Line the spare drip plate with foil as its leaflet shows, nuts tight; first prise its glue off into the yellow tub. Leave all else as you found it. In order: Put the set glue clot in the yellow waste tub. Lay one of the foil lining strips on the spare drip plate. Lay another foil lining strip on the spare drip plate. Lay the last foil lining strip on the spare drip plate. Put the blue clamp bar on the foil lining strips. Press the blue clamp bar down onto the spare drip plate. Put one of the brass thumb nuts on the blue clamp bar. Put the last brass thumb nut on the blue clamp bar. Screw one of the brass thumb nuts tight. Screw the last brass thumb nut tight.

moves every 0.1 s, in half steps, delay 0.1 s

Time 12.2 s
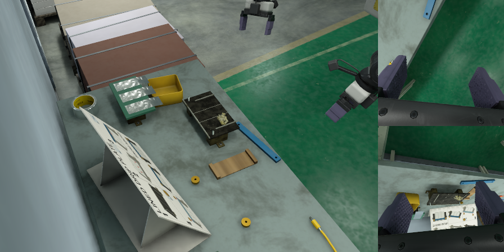C546 R564688549487591460583487445094e596673641 L609685437461592504564525573094e697677409

hold
B504500500
B514500500
B528500500
B541500500
B552500500
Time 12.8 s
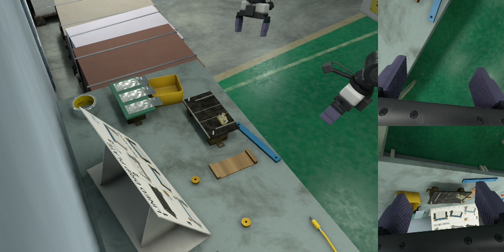C546 R555689545487591460582487445094e586673636 L600686432461592504564525573094e687677404

B558500499
B561501499
B560501500
B557500500
B549500500
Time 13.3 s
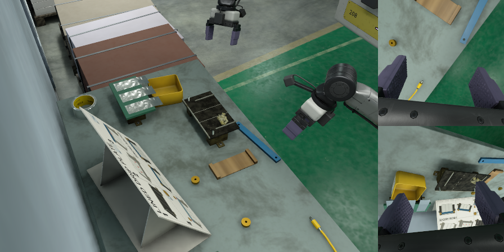C546 R522688530487591460582487445094e557673622 L567685417460592504564525572094e658677390

B539500500
B527500500
B513500499
hold
hold
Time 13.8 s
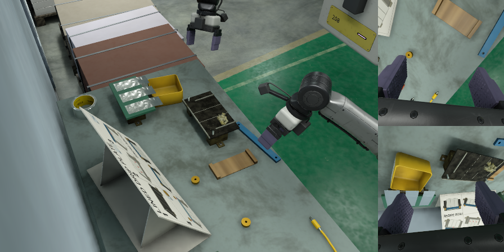C546 R513688526487591460582487445094e546673617 L558685413461592504564525572094e646677385

hold
hold
hold
hold
hold
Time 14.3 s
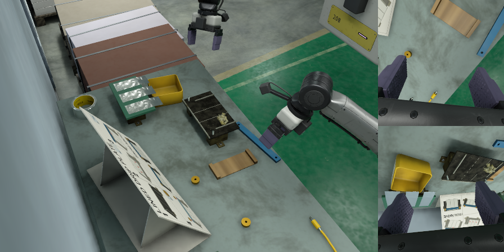C546 R514688526487591460582487445094e546673617 L559685413461592504564525572094e646677385

R504504485502504499482
R510510466504508498500
R520518441509514496500
R527524420510522493500
R530528407512526492500
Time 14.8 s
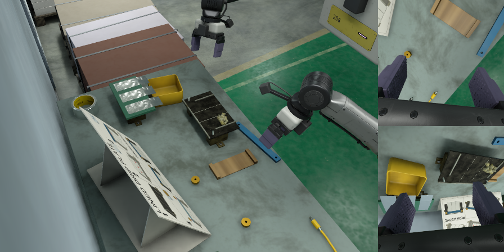C546 R518693512486594467573487433076e542676605 L558685413461592504564525572094e646677385

R532530402513526494500
R532528402513526496500
R532528402513526496500
R532528402512526496500
R531528404512526496500
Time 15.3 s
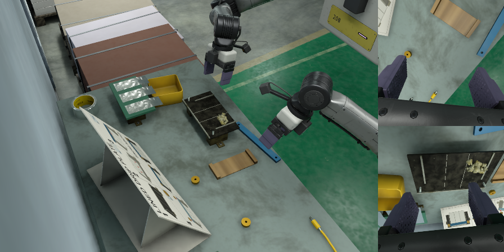C546 R526700488485597481556493418076e538681574 L558685413461592504564525572094e646677385

R532528406512526496500e507494392
R528526412511524499500e508482403
R521518434507518501500e509486428
R515512459504512500500
R507506483
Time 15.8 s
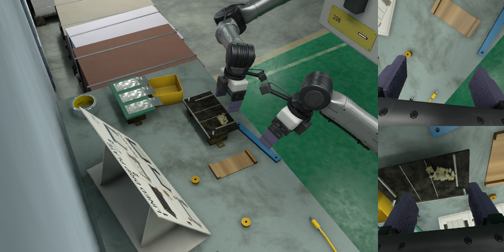C546 R533706467484599494539500408076e540679550 L558685413461592504564525572094e646677385

hold
hold
hold
hold
R497510499501500497500
R495520498504498494500
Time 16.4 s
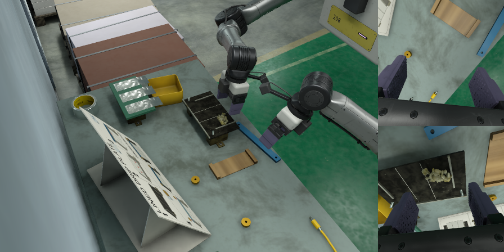C546 R532707467485599494539500408076e541679550 L558685413461592504564525572094e646677385

R491536495505494488500
R487550495507490483500
R487556497507492483500
R489552496506494486500
R495542498505494491500
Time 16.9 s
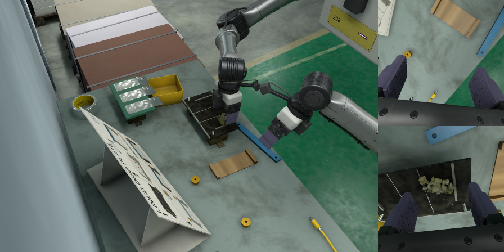C546 R529720466498600499544500410076e543682546 L558685413461592504564525572094e646677385

R497530499
R498520501
R498512501500500500500
hold
R500506500500500500460
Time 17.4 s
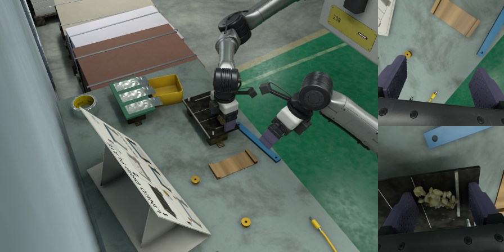C546 R529724466500600500546500411076e544683546 L558685413461592504564525572094e646677385

R500506500500500500460
R500506500500500500460
R500506500500500500460
R501506502500500500460
R501506502500500500490
R501506502500500500490
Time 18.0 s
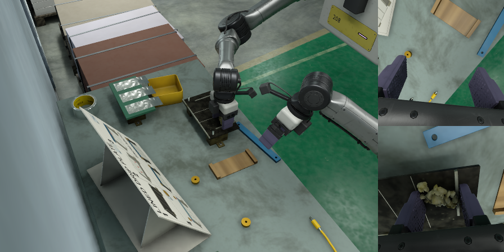C546 R529724466500600500546500411052e544683546 L558685413461592504564525572094e646677385

R501506502500500500490
R501506502500498500490
R501506502500494500500
R501506502500488500500
R501506502500482500500
R501506502500482500500
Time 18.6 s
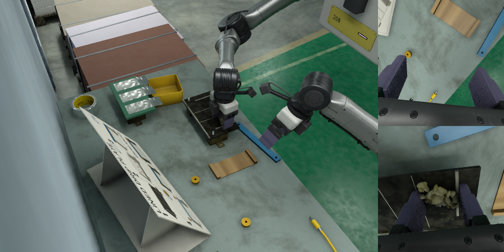C546 R529724465500600500553500415052e544683546 L558685413461592504564525572094e646677385

R500506504500486500500
R500506504500490500500
R498506505500494500500
hold
hold
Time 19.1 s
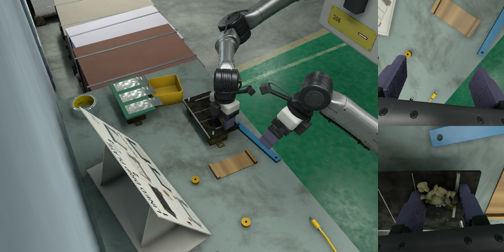C546 R529724465500600500559500419052e544682546 L559685413461592504564525572094e646677385

R498496505
R497486508
R490468512500500500500
R480458519500502500500
R464464536500506500500
R448476548500512500500
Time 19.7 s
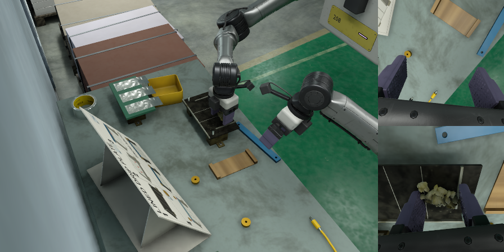C546 R525717470500600500557500418052e541679549 L558685413460592504565525572094e646677385

R436488561502514499500
R427494569502514499500
R422494572500514500500
R422494572500516500500
R424496571501516502500
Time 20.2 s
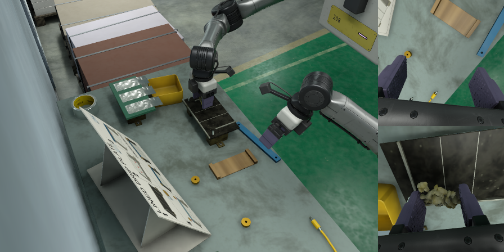C546 R508715486501600500547500412052e536676563 L558685413461592504564525572094e646677385

R424496571501516502500
R424494571500514500500e495492536
R425494570500514500500
R427496569500516500500
R432496565501514502500
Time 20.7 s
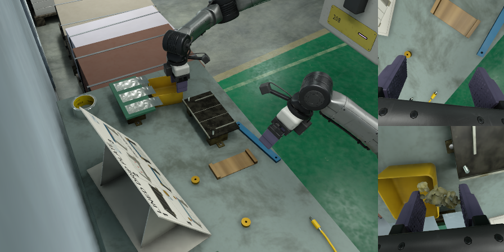C546 R485713507501600500532500405052e535672572 L559685413461592504564525572094e646677385

R447496551501510502500
R468498529500506500500
R486500512
hold
hold
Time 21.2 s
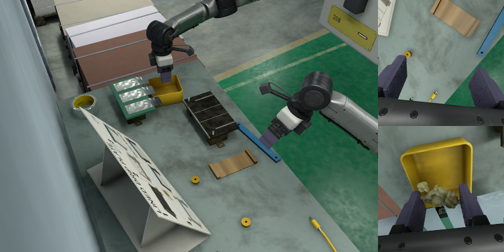C546 R477713515501600500527500404052e534670573 L559685413461592504564525572094e646677385

hold
hold
R500516500498502501500
R501534502
R501554502
R503566501
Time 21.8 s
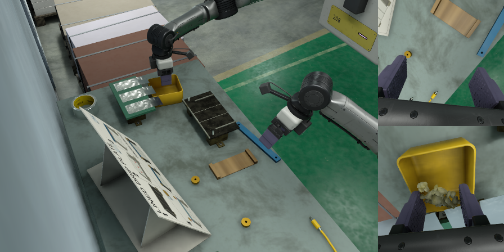C546 R477719515500600500526500403052e535673573 L558685413461592504564525572094e646677385

R511564504501494502500
R518552509501488502500
R529534514500482500500
R538518519498478501500
R539508521500482500500
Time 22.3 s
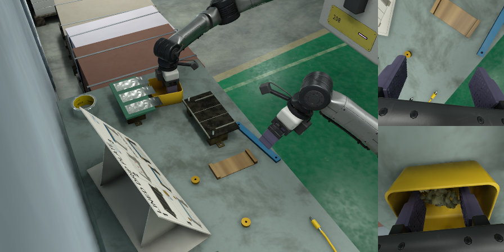C546 R483731518499600499538500408052e537679580 L558685413461592504564525572094e646677385

R537504520499490498500
R535502516499496498500
R532500515
R529500513
R523500511
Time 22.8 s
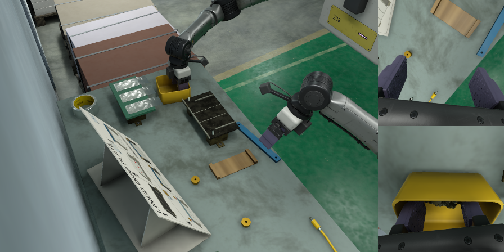C546 R493732523500600499543500410052e540681590 L559685413461592504564525572094e646677385

R512502505
R499504498
R486510494
R477516489
R479518490
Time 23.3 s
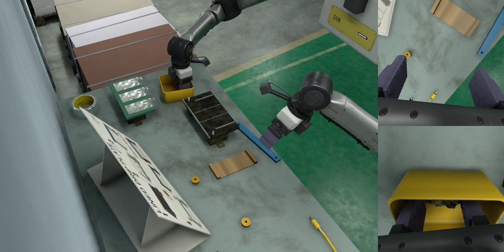C546 R491734522500600499542499409052e540682588 L558685413461592504564525572094e646677385

R488514493501500502510
R494508496501500502507
hold
hold
hold
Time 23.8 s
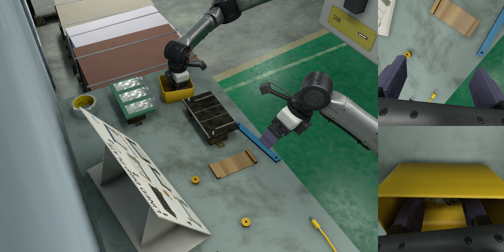C546 R490736521499600500542500409059e539682586 L558685413461592504564525572094e646677385

hold
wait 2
R500488500
R500474500
R498452501
R500434500500498500500
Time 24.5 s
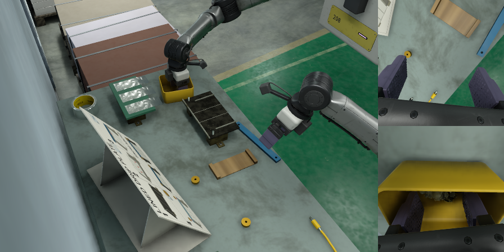C546 R490732521499600500542500409059e539680587 L559685413461592504564525572094e646677385

R498430496499494503500
R496436493498486505480
R495454485497472513500
R490468476495460521500
R489480468495450525500
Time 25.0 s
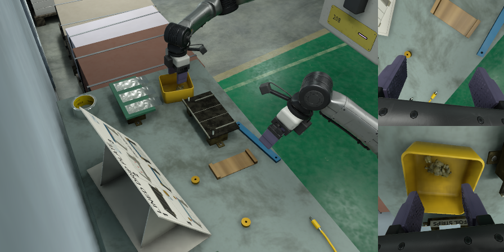C546 R489716518492600497556502417049e536674589 L558685413461592504564525572094e646677385

R486484467496444529500
R486486467499444530500
R486486467502446530500
R488488466503446534500
R486490467506448535500
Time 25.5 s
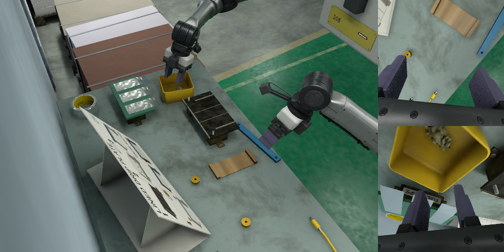C546 R485712509469594486587522455039e536672589 L558685413461592504564525572094e646677385

R486496467508450534500
R486500467511452535500
R488502466514454538500
R489502465517454539500
R488502466517456539500
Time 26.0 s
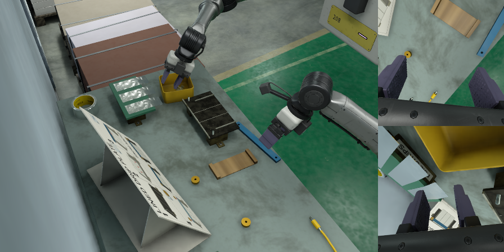C546 R481712499446580475582557506039e535671587 L558685413461592504564525572094e646677385

R487500469518460536500
R491500478513472527500
R496500487508484516500
R499502494504492507500
R499500498
